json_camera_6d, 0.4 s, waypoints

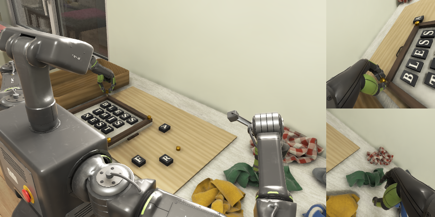R 301 167 843, -5 85 52, 67 -35 65, 29, tips 15 16 124, 15 77 126, 6 43 74, -10 40 66, -22 39 59. L -278 -90 1368, -6 85 52, -95 12 -30, 10, tips 15 -35 124, 24 -59 125, 6 -59 125, -10 -42 56, -22 -42 51. Base. Camera 724, 5 -85 -52
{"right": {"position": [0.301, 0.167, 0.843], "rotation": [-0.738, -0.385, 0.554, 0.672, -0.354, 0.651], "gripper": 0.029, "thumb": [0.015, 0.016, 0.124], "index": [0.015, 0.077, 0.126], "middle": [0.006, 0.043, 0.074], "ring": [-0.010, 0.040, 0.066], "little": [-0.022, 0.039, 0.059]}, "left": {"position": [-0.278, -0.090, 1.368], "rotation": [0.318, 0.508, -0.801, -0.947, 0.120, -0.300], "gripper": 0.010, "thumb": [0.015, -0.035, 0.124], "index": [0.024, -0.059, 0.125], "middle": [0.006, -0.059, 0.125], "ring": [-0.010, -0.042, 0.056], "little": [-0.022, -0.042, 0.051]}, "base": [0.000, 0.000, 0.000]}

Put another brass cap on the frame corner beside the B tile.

{"right": {"position": [0.301, 0.167, 0.843], "rotation": [-0.738, -0.386, 0.553, 0.672, -0.354, 0.651], "gripper": 0.030, "thumb": [0.015, 0.016, 0.124], "index": [0.015, 0.077, 0.125], "middle": [0.006, 0.043, 0.074], "ring": [-0.010, 0.040, 0.066], "little": [-0.021, 0.039, 0.060]}, "left": {"position": [-0.280, -0.087, 1.370], "rotation": [0.317, 0.508, -0.801, -0.947, 0.120, -0.299], "gripper": 0.000, "thumb": [0.016, -0.046, 0.121], "index": [0.023, -0.053, 0.123], "middle": [0.006, -0.055, 0.123], "ring": [-0.010, -0.042, 0.056], "little": [-0.022, -0.042, 0.051]}, "base": [0.000, 0.000, 0.000]}
